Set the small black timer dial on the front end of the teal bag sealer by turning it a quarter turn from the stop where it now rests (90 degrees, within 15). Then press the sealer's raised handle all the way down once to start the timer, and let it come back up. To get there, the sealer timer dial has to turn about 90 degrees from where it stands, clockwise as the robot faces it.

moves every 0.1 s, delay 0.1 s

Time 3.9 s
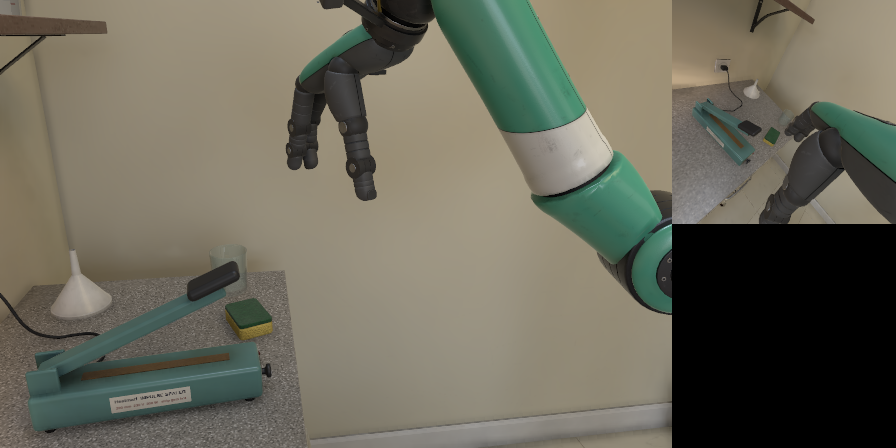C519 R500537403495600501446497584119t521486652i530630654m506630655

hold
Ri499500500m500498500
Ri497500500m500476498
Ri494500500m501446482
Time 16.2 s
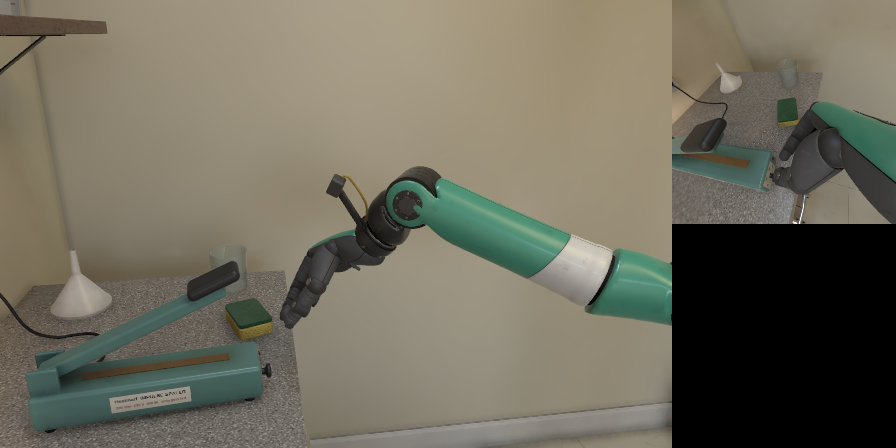C519 R483596434444577469477521595002t521542653i524575656m509555593

R489454496513499499500t500508498i501490497m500500497
R485455495512499500500t500501499i500498499m500499500
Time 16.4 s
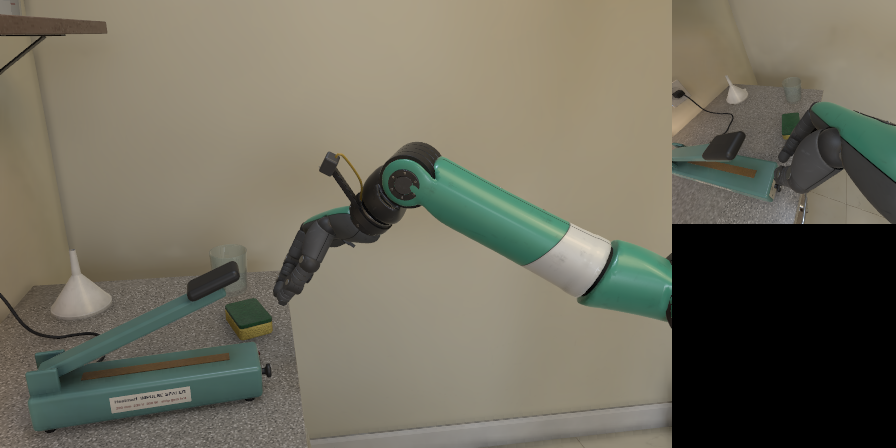C519 R481589434444579474476514596000t522543653i524572655m509555593

R481458495509500500500t500504499i500496499m500500499
R474464493505500500500t501507498i501493498m500500496
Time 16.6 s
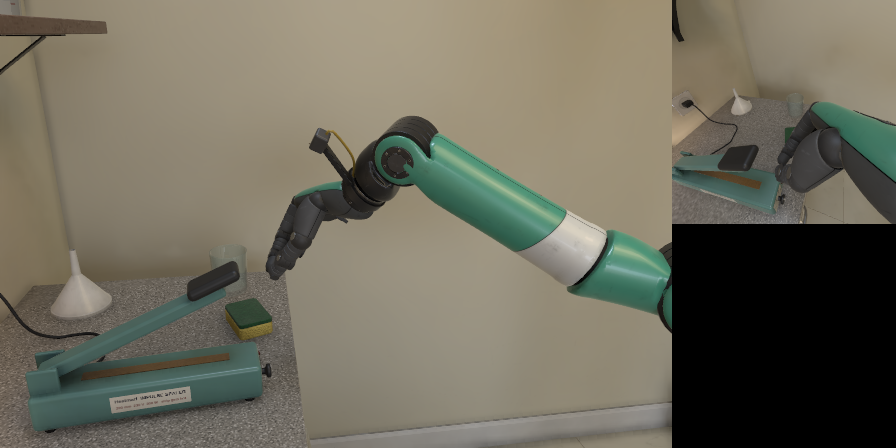C519 R478579433445581482475505597000t522547652i525567654m509554591

R468472492t501508497i501491497m500500496
R464489491t500497502i499505502m500500502
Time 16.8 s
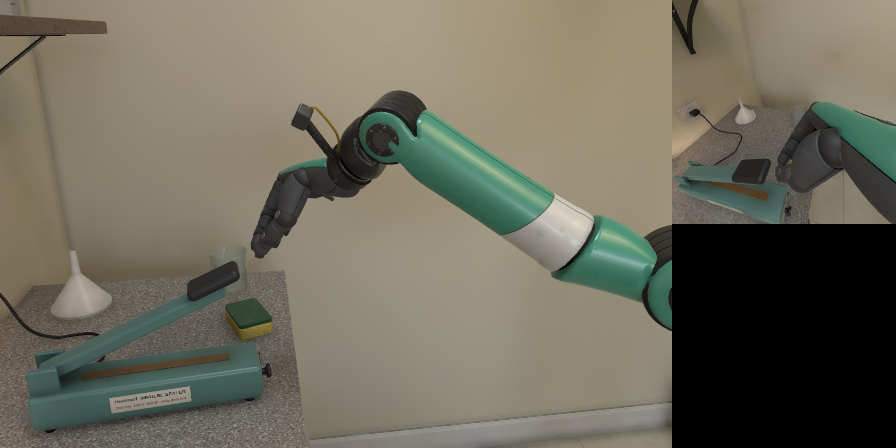C519 R471569431445582485475501597000t522549652i525565653m509555589

R465505491i499506502
R471513492
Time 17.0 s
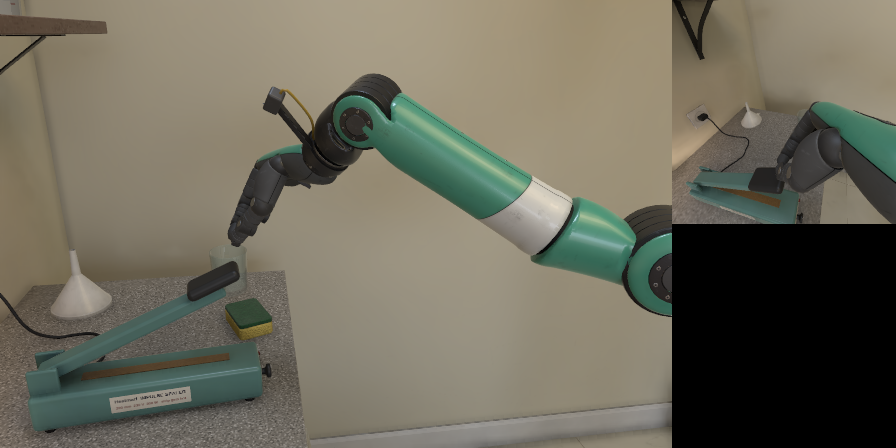C519 R465567430445582485475501597000t522548652i525566654m509554589

R479512494501500501500t500499500
R488508497m500500501
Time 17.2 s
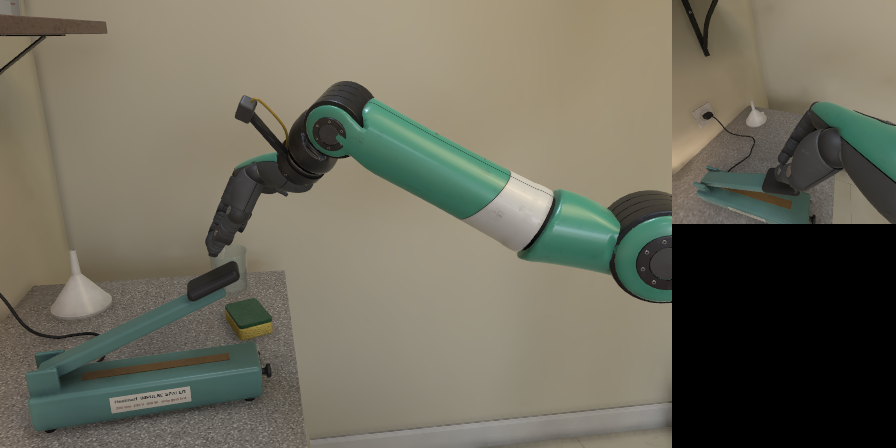C519 R457571428445582485475501597000t521545654i524571655m509554592

hold
hold
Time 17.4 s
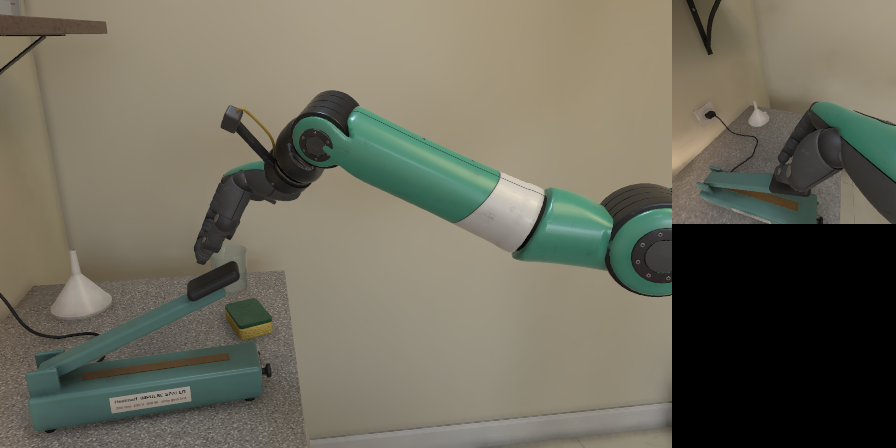C519 R455572427445582486475500597000t522546653i524571655m509554593

R501500500
R501502500
